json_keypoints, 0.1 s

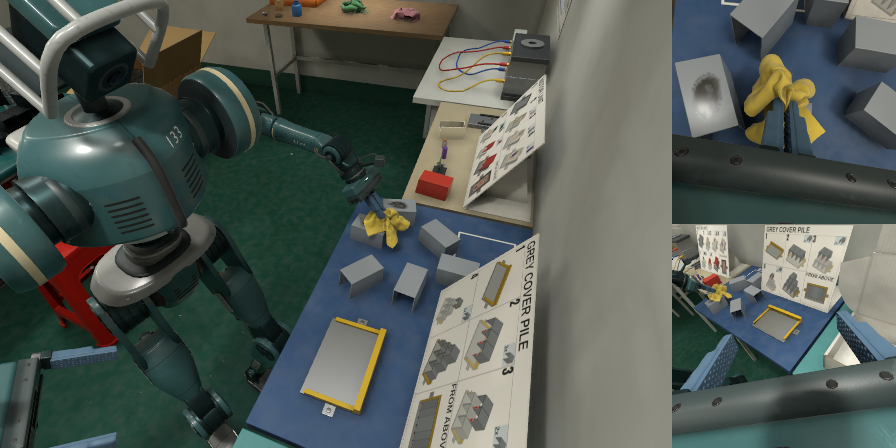R 327 -252 335, 49 80 -35, 86 -52 1, 110. L 305 456 96, 63 6 -77, 8 -100 -1, 4. Base. Camera 700 -232 826, -45 56 -70, 80 60 -4
{"right": {"points": [268.9, -348.1, 376.5, 271.8, -218.4, 334.1, 383.1, -285.5, 335.9]}, "left": {"points": [229.2, 448.4, 188.5, 306.0, 443.8, 95.6, 304.1, 467.3, 96.0]}, "base": [0.0, 0.0, 0.000]}

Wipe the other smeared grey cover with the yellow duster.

{"right": {"points": [269.0, -348.2, 376.4, 272.0, -218.5, 334.0, 383.3, -285.6, 335.8]}, "left": {"points": [228.2, 447.4, 175.4, 304.7, 444.5, 82.4, 303.2, 464.4, 82.7]}, "base": [-0.2, 0.1, 0.000]}
